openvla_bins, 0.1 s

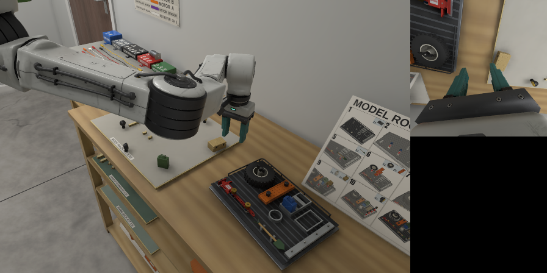R 92 -5 912, -3 80 60, -85 -34 41, 50. Base. Camera 649, 3 -80 -60

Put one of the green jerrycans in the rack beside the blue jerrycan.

116 116 144 128 121 122 136 128 128 128
